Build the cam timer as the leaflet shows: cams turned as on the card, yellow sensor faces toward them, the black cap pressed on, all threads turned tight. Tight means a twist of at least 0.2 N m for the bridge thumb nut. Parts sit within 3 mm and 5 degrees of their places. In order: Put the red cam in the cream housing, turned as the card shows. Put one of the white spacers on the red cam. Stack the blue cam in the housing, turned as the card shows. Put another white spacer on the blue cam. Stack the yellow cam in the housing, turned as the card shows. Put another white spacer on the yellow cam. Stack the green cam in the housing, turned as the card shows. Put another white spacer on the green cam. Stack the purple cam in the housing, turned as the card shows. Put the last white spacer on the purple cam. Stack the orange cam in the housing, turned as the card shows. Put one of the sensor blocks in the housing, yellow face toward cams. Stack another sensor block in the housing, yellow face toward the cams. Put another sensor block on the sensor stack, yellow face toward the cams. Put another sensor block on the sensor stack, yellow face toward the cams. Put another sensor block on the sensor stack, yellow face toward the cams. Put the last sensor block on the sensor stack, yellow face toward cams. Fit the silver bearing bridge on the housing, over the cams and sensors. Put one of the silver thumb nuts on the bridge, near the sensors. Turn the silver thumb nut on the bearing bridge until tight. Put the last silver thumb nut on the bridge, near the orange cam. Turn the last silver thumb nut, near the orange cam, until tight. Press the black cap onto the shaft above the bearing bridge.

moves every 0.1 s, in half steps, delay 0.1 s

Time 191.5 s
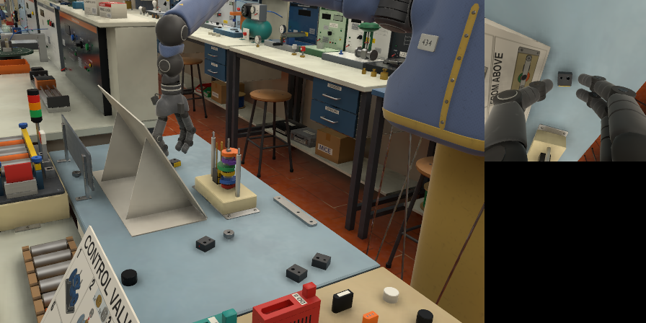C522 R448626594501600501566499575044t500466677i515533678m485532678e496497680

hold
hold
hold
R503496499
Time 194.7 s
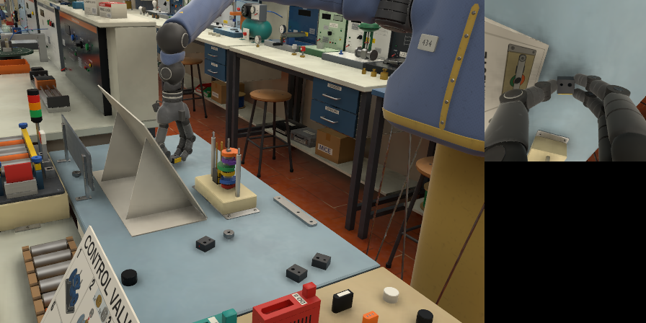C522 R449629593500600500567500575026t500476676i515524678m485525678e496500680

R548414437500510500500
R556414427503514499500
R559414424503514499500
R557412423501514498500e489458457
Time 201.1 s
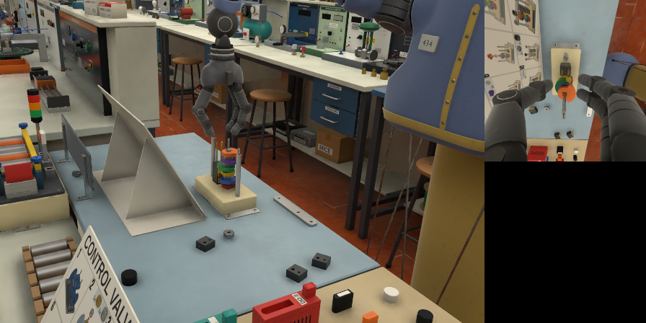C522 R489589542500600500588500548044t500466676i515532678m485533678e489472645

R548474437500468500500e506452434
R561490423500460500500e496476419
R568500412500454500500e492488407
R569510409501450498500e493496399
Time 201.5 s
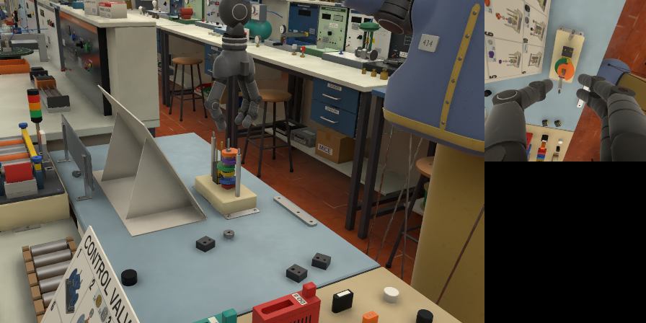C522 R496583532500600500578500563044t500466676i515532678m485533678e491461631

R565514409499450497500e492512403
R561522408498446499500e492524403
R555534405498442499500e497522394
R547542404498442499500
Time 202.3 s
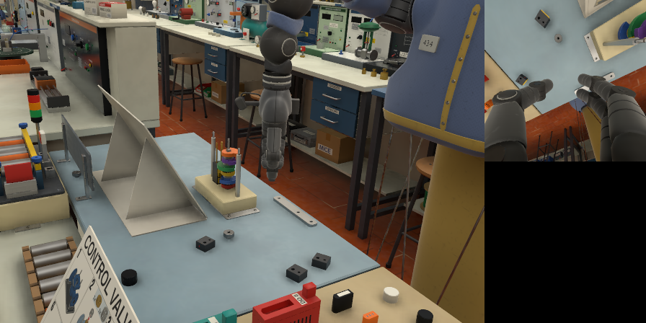C522 R520598489500600501501499600044t500466676i515532678m485533678e492467582

R532556405498442499500
R530556404497442501500
R529554406497442501500
R526550416497448501500
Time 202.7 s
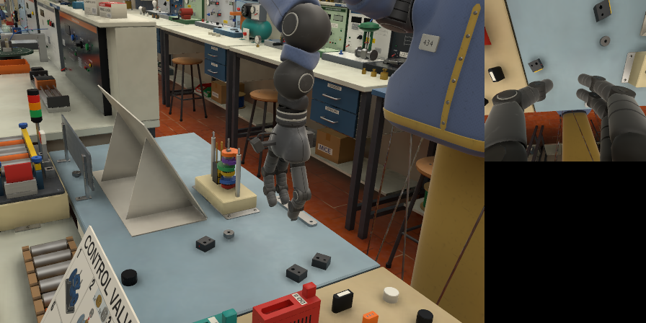C522 R526609470501600502462499593044t500466676i515532678m485533678e498473558

R521548427497454501500
R516546446496466500500e526528443
R511546466497478501500
R505538482497488501500
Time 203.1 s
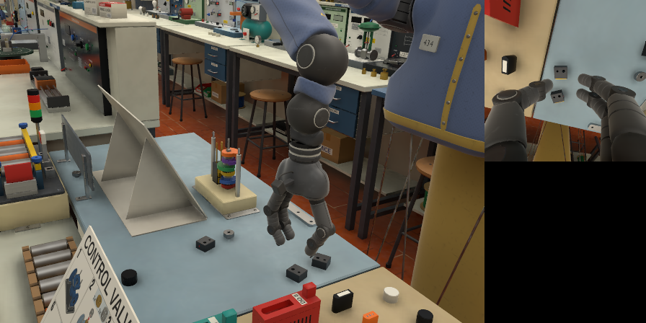C522 R532622452500600501429499570044t500466676i515532678m485533678e505479541

R503526493
R501514498
hold
hold
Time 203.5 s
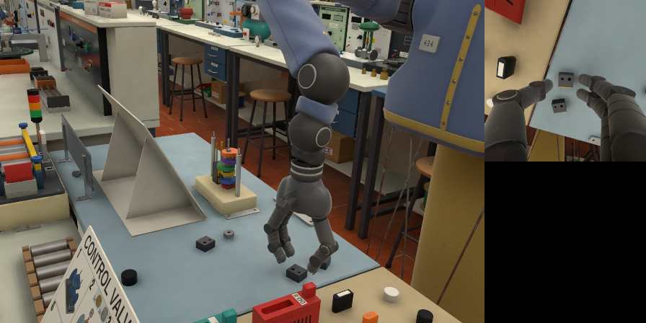C522 R532628449500600501425500566044t500466676i515532678m485533678e506483537

hold
R500502500
R500508500
R499514502
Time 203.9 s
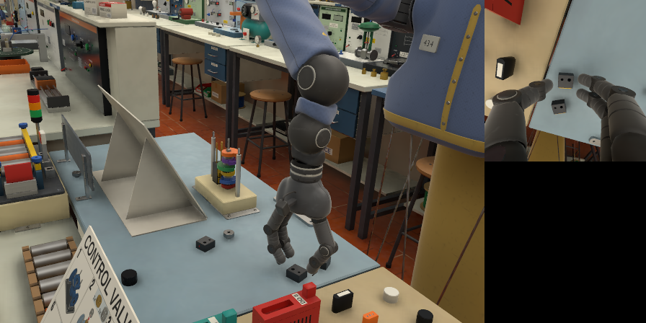C522 R532629449500600500425500566044t500466676i515532678m485533678e506483537

R500516500
R500516500
R502514501
R504510501
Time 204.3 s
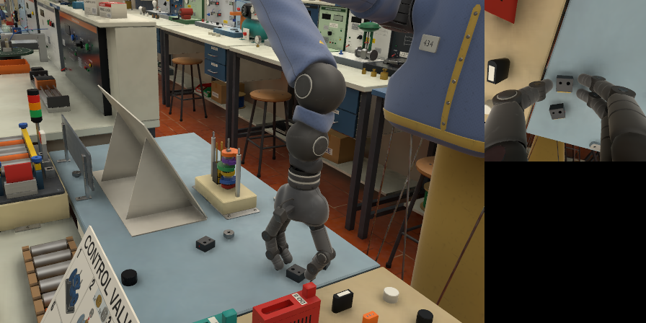C522 R531633449500600500425500566044t500466676i515532678m485533678e506486537

R504506500
R503502499
hold
hold
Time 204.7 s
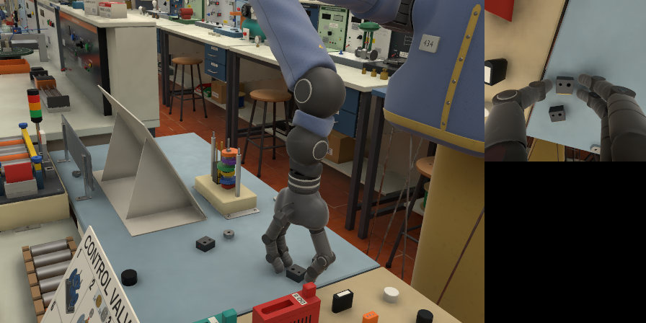C522 R531634449500600500425500566044t500466676i515532678m485533678e506487536

Rt500504500i500496500m500496500
Rt500505500i500495500m500495500
Ri500495500
Rt500505500i500495500m500495500
Rt500504500i500495500m500495500
Rt500504500i500495500
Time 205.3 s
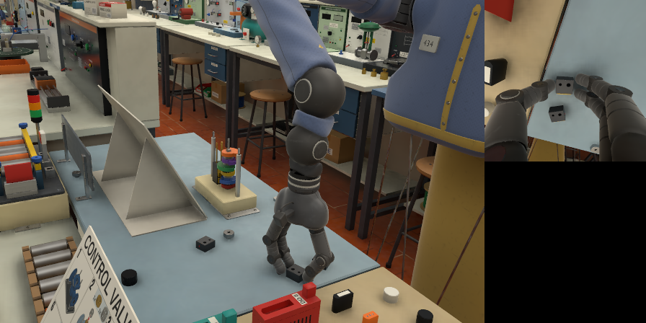C522 R531634449500600500425500566035t500471676i515528678m485528678e506487536

Rt500501500i500495500m500495500
Rt500503499i500497499m500498499
Rt500511496i500492497m500493497
Rt500519493i500488495m500488496
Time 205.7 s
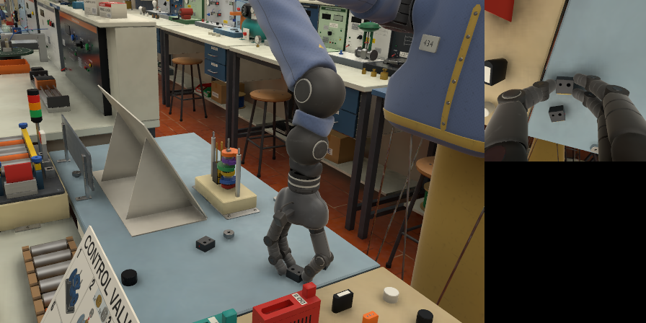C522 R531634449500600500425500566029t500473677i515524678m485524678e506487536

R502496501t500520493i500486495m500487496
R501482503m500487496
R500466506500504500500i500485495
R495446519500514500500m500486495
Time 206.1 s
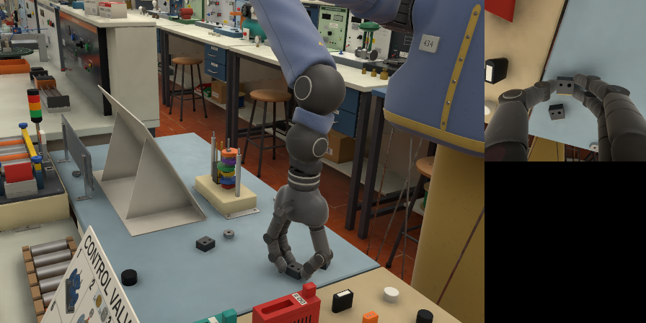C522 R531633450500600500425500566026t500475676i515524678m485524677e506486537

R486432537500524500500
R474424558500538500500
R466426577500548500500
R461426586503554499500e466460596
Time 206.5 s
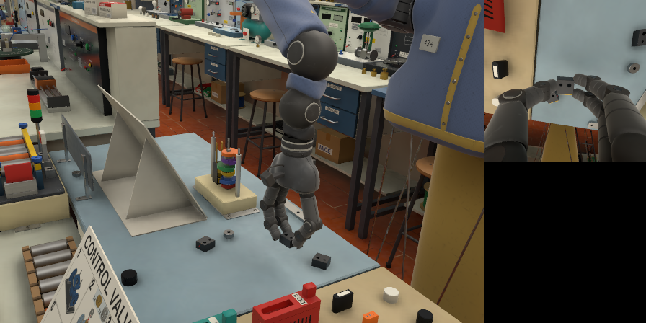C522 R527618460499600499442500582026t500475676i515524678m485524677e501479548

R462426588503556499500
R462424588503556499500
R462428588503556499500
R460428588503556499500
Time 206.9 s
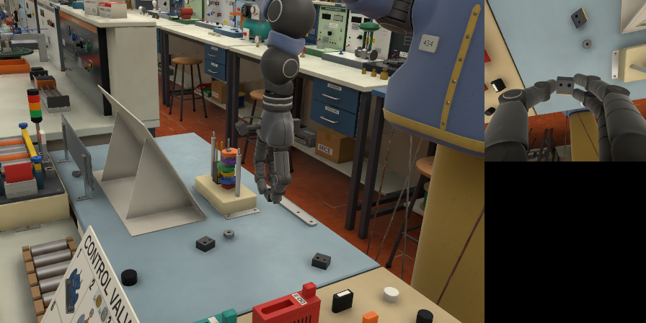C522 R518602479500600499480501598026t500475676i515524678m485524677e494470572

R461430590502558501500e487470606
R461432592502558501500e493468609
R459440596503558499500
R455456601503560499500
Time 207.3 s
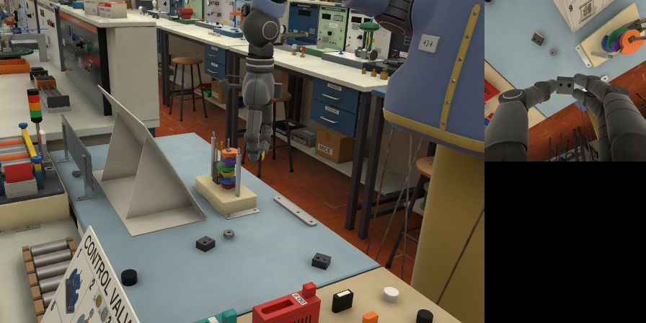C522 R509587499499600499523501597026t500475676i515524678m485524677e490463597

R452472604504560500500
R451494606503558499500e497512608
R451512606503556499500
R457520597502550501500
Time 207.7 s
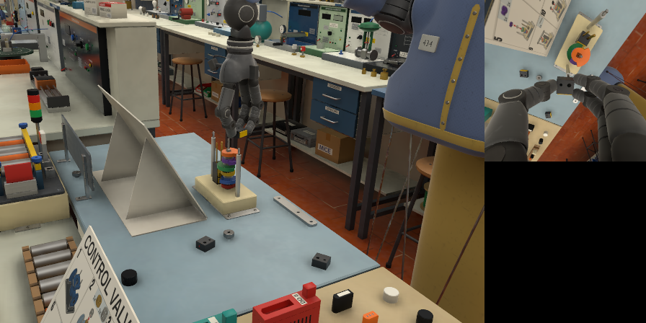C522 R498584522500600499563501578026t500475676i515524678m485524677e489463622

R461524586502544501500
R469524570502536501500
R478524554502528501500e502522546
R486522531502516501500
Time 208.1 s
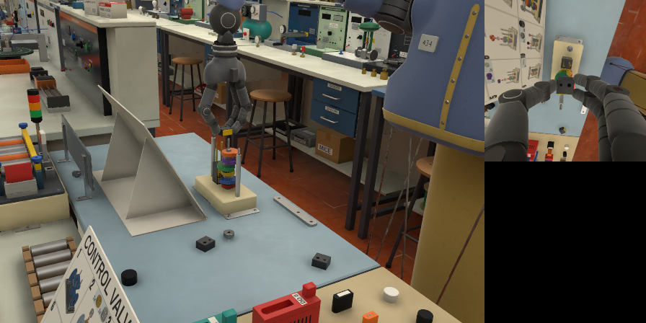C522 R490589540500600499584500555026t500475676i515524678m485524677e489470642

R495518513502508501500
R500510504
hold
hold
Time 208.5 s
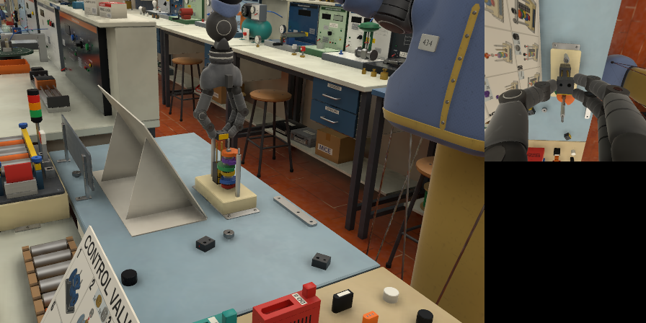C522 R488593543500600500587500550026t500475676i515524678m485524677e489473645

hold
R502504501500502500500
R501510503
R501510503500502500500
R502506501
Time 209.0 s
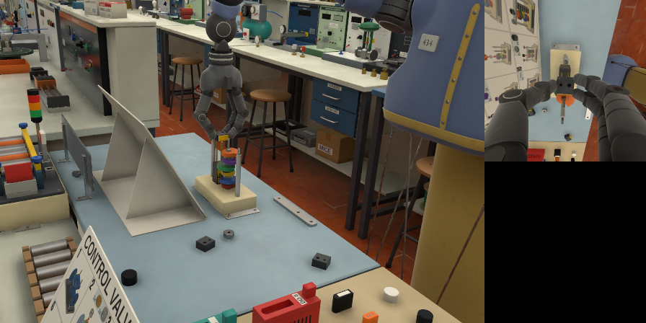C522 R488594544500600500587500549026t500475676i515524678m485524677e489474645

R504506500
R504508500
R503510499
R503510499
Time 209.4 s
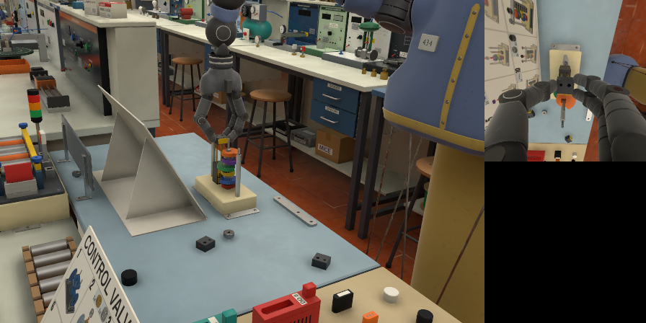C522 R488597544500600500588500548026t500475676i515524678m485524677e488475645

hold
hold
hold
R503510499
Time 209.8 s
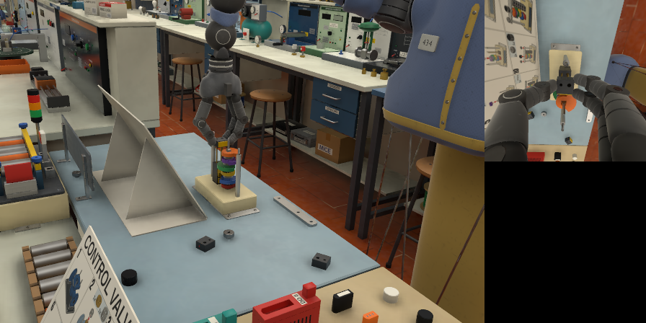C522 R488598544500600500588500548026t500475676i515524678m485524677e488476645

R503524499
R503536499
R504542500e493522491
R504536501
